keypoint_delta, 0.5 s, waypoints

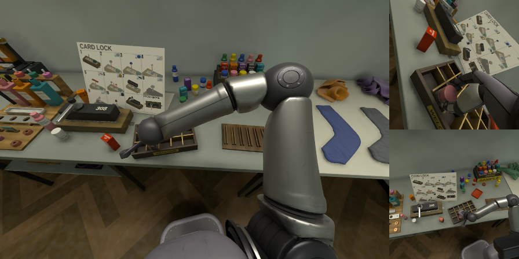R -166 432 281, -4 100 1, -45 -3 89, 29, tips 13 17 105, 20 58 106, 6 58 105, -9 36 47. Base. Head -13 52. Camera 492, 0 78 62, 100 0 0

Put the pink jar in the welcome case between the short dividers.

R500505499493499515506500487t503517496i499489497m499495498r500500500 B500500500
